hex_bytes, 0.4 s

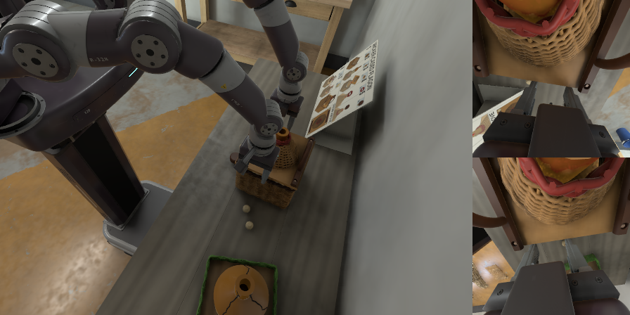R 79 607 393, -2 100 -1, 90 1 -44, 54. L 178 608 598, 0 100 1, -90 0 44, 54. Base. Camera 766, 3 80 60, 100 -4 0

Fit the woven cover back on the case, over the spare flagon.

7FA8018BD8008008006CE8068008B28008008006B7800800800
